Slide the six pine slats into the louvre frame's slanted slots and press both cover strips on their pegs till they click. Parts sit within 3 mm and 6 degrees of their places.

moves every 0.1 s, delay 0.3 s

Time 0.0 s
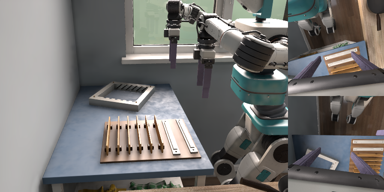C522 R535584557500600500495500400128e566528624 L560594492500600500496500400128e574539419

hold
B502500494
B505500480
B510500463
B514499449
R500500502 L499500501 B516499441
B516499441
B514500449
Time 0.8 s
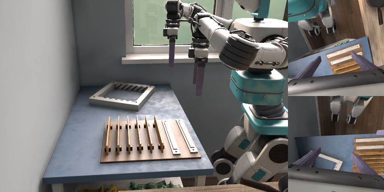C522 R535584565500600500487500401128e569528629 L554594499500600500488500401128e566539424

R500500499 B510500464
B505500482
hold
R500500498 L501500499
hold
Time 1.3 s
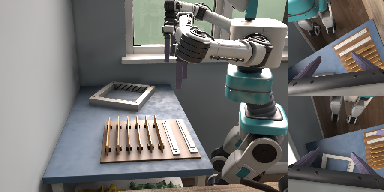C522 R535584586500600500469500405128e582528643 L541594517500600500470500405128e537539443

hold
R500500501
hold
hold
R499495504500501501500 L492502496500503500460
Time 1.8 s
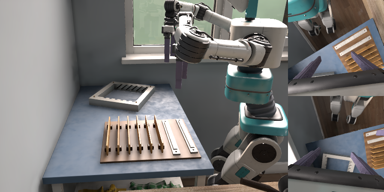C522 R535584585500600500470500405128e582528643 L542594517500600500470500405128e537539443

R499490509501502503500 L483505491500507500460
R498483515502504505500 L471509485500513500460
R498477520502505506500 L460511480500518500500
R497473523503506507500 L454513477500520500500
R497472524503506507500 L453513476500520501500
R497472524503506507500 L453513475500521502500
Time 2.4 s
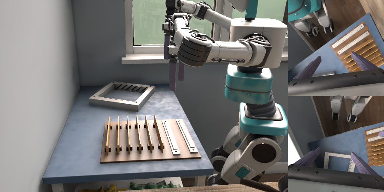C522 R534578590495600502466500406128e586525646 L532597512501600500456501410128e540544437

R497472524504506507500 L452513476500521502500
R497472524504506507500e517484505 L452514476499521501460
R497472524504506507500e521479504 L452514476499521501460
R497473524504506507500e519482503 L452513477500521501460
R498475523504506507500 L452513477500521502477
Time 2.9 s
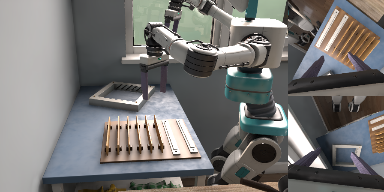C522 R533563603482598509455500411128e595518650 L507604499501600501425501434079e542549434

R498481517503504505500 L452513477500521502500e491501512
R499487511502503503500 L452513477500521501500e488500517
R499493506 L453514477500520501500
L458516480500518502500
L470518487500513502500
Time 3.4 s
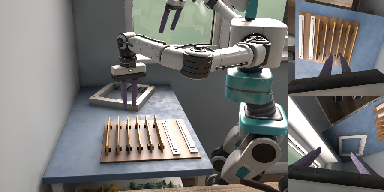C522 R532551614472595517447499415128e601513652 L484611487501600500407501464028e539550437

L483520493499507502500
L492518498
L497514501500501501500
L499508501
L500504500
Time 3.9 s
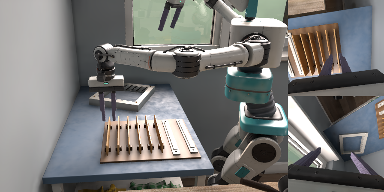C522 R531549616471594518446500416128e602512652 L465622477501600500400501491028e533554447

L500502500
hold
hold
hold
L500503500
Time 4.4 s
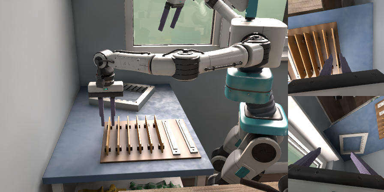C522 R531549616471594518446500416128e602512652 L465625477500600500400500492028e533555447

L500508501
L500515501
L500518501
L500516500
L499511500
hold
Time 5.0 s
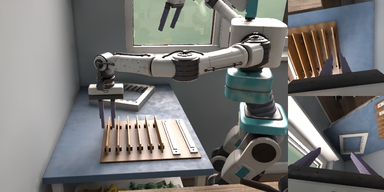C522 R531549616471594518446500416128e602512652 L465629478500600500400500492028e533557447

L500501501
L500500501500500500472
L500500500
hold
hold
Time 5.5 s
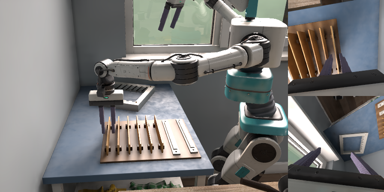C522 R531549616471594518446500416128e602512652 L465634478500600500400500491028e533559448

hold
hold
hold
hold
hold
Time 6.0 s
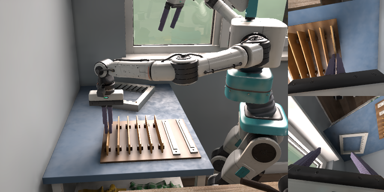C522 R531549616471594518446500416128e602512652 L465634478500600500400500491005e533559448

hold
L500491500
L500481501
L501469507500501502500e500483496
L501464516500502504500e501482496
L502473532500504507500
L503488546500505509500
L503498552500506511500
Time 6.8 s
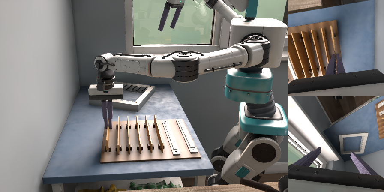C522 R531549615471594518446500416128e602512652 L465624480498600500400498492005e534553447

L503500554500506512500
L504501554501506512500e493500514
L504502554501506512500e493498516
L503501555502506512500
L503500555502506511500
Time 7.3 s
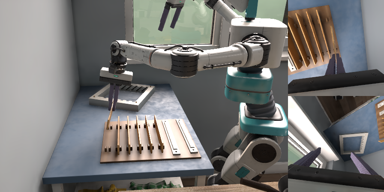C522 R531549615471594518446500416128e602512652 L466619506478598501402478502005e532553451

L504500554502506511500
L504501554502506512500
L504501555502506512500
L504500555503506512500
L504500555503506512500e496503533
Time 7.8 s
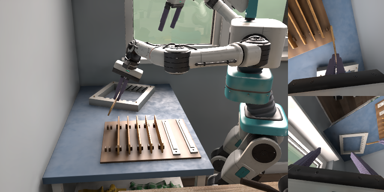C522 R531549616471594518446500416128e602512652 L468619536458590507410457512005e527555464

L504500554503506512500
L504499555503506511500
L505500555504506511500
L504500554504506512500
L502501551504506511500e506509535
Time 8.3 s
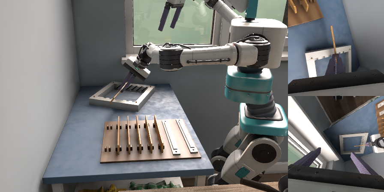C522 R531549616471594518446500416128e602512652 L470619563441580515423439518005e525557480

L497505540503504508500e507508530
L491509526502502505500e506507523
L489510513e504506513
L490508505501501501500
L493505502
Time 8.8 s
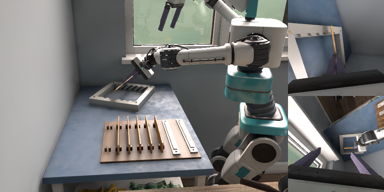C522 R531549616471594518446500416128e602512652 L471621592429565526438424521005e529563502

L495504501
hold
L499502500
L499501500
hold
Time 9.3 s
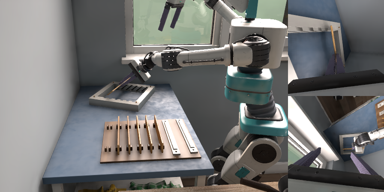C522 R531549616471594518446500416128e602513651 L467624595429564528439423521005e529565504

hold
L496504501
L493507502
L493508502
L494506501
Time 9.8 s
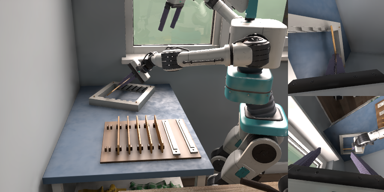C522 R531549616471594518446500416128e602513652 L466625595429564528439423521005e529565504

L494504500501499500500
L495503499
L495505499
L495507501498500500500
L492509504497498501500
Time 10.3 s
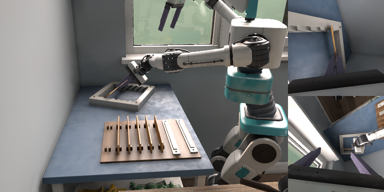C522 R531549616471594518446500416128e602513652 L463628595428564528439423520005e531567506

L488511505
L487512506499499500500
L487512505
L489510505
L492507503
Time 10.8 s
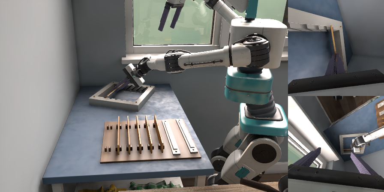C522 R531549616471594518446500416128e602513652 L458633597427564525439423520005e533570512

L496504502
hold
hold
L500500500500500500510
L500500500500500500508
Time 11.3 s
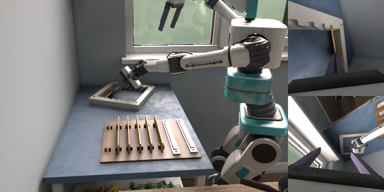C522 R531549615471594518446500416128e602513651 L454637599428564524439424521005e538573520

hold
hold
L501499499
L506494498
L513488494
L521482485499499498500
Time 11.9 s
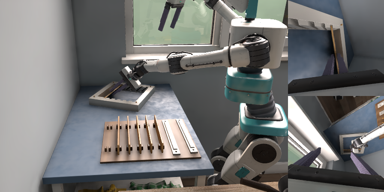C522 R531549616471594518446500416128e602513652 L454637599428564524439424521013e538573519

L525478473499498496500e480480462
L519482459498496493500
L511490449497495490500
L506494445497495488500
L505495443496494487515
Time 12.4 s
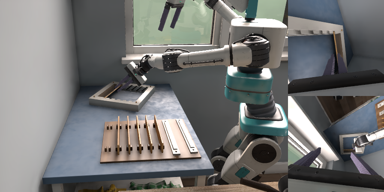C522 R531549616471594518446499416128e602512652 L463628590429567523436426520013e531567507

L504496442496494487500e496487459
L505496443497494488500e499487458
L505495443498494488500e501489460
L505495444498494487500
L505495443498494487500
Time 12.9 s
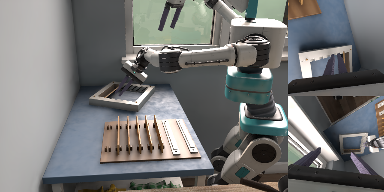C522 R531549616471594518446499416128e602512652 L466625560444582512420442517023e526560483

L505495444498494488500
L506495444498494488500
L506495445499494487500
L505494445499495487500e511493471
L505494445499495488500e511493474
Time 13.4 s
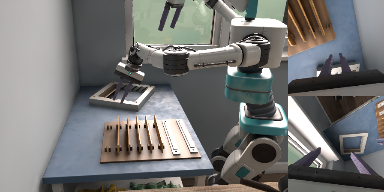C522 R531549615471594518446499416128e602512652 L469622529462592504408462509028e528556461

L506494445499494488500e511494476
L506494445500494488500
L506494446500494488500
L505496450500495489500
L504506463500496492500
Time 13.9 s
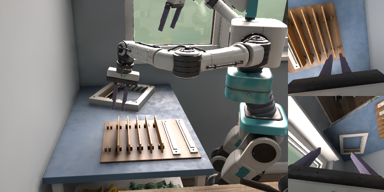C522 R531549616471594518446500416128e602512652 L473619496487599500401487498028e536553443

L503515477499497495500
L501517489499499497500
L500514497
L500509500
L500505500
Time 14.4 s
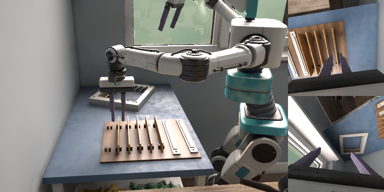C522 R531549615471594518446500416128e602512652 L475622479500600500400500492028e538554438

hold
hold
hold
L500504500
L500509500
L500515500
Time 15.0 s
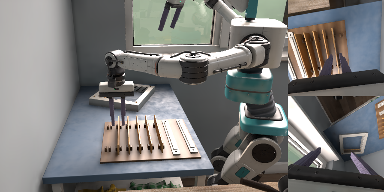C522 R531549616471594518446500416128e602512652 L475625478500600500400500492028e538555439

L500518500
L500516500e501503500
L500511500500500501500e501501499
L500505500e501501499
hold
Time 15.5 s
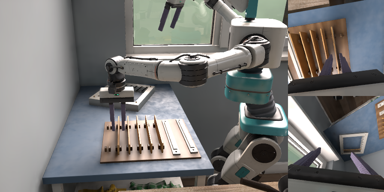C522 R531549616471594518446500416128e602512652 L475632479500600500400500492028e538558439

hold
L500500500500500500472
hold
hold
hold
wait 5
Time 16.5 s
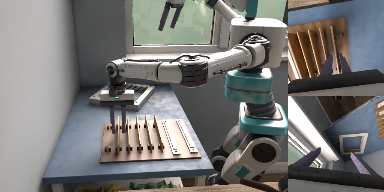C522 R531549616471594518446500416128e602512652 L475634478500600500400500492026e538558439

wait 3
L500492500
L500482501
L500470507500501501500
L500464515500502503500
L501472530500503507500
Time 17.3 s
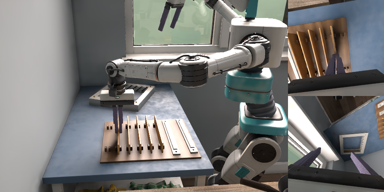C522 R531549615471594518446500416128e602512652 L475632479500600500400500492005e539557439

L502487544500505510500e495492506
L502497551500506511500
L502500553500506512500
L502501554501506512500
L502501554501506512500
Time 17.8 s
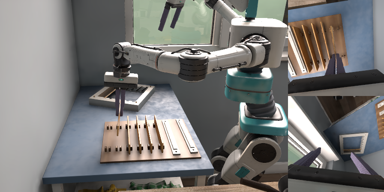C522 R531549616471594518446500416128e602512652 L475619494487599500401487498005e536553442

L502501553502506512500
L503501553502506512500e489503526
L503501553502506512500e489500529
L502500554502506512500
L502500554503506512500
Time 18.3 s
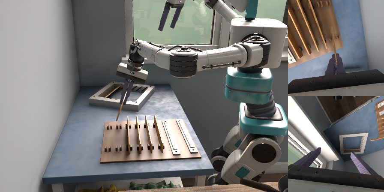C522 R531549616471594518446500416128e602512652 L477620523465594504407465508005e530554454

L503500554503506512500
L503500553503506512500
L503500554503506511500
L504500554503506511500e498505539
L503499554504506512500
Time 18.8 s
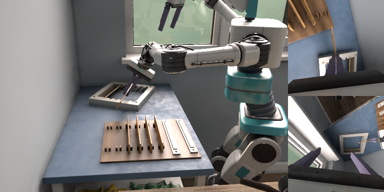C522 R531549615471594518446500416128e602512652 L478620553446583512418445516005e526557473

L502499552504506512500
L501501549504506510500
L496506537503504507500
L490510524502503505500
L489511512
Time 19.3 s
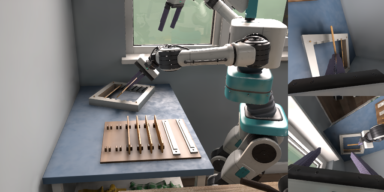C522 R531549616471594518446500416128e602512652 L480620582432569524434428520005e527562494

L491508505
L494505501
L496503500
L497502500
L498502501
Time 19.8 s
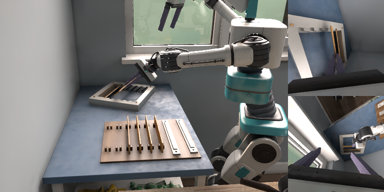C522 R531549615471594518446500416128e602512652 L476624592429564528439423521005e528565500

hold
hold
hold
L496503501
L493506502
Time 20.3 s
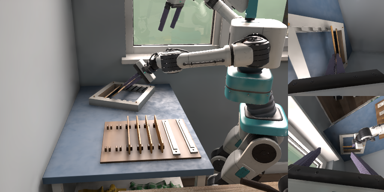C522 R531549616471594518446500416128e602512652 L474625592429564528439423521005e529566500

L493508502
L494506501501500500500
L495505500
L495504498e500499500
L496505499499499500500
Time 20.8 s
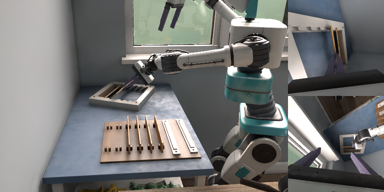C522 R531549616471594518446500416128e602512652 L472628593429564528439424521005e529567502

L495506502499499501500
L492509504498499501500
L488511506498498500500
L487513506
L487512506
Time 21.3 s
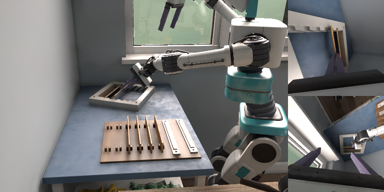C522 R531549616471594518446500416128e602512652 L468631594428564526439423521005e530569505

L489510504
L493507503
L497504501500500501500
L499501501
hold
